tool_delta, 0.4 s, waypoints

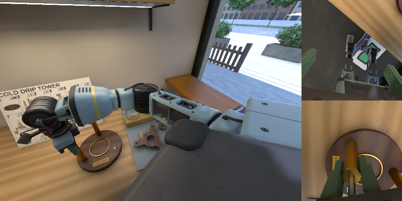R -309 425 225, 0 100 0, -65 0 76, 24. L -278 151 -62, 0 100 0, 64 0 77, 110. Base. Head -50 38. Camera 556, 0 62 79, 100 0 0

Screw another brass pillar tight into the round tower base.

R500500500500500501494 L500500500 E500500
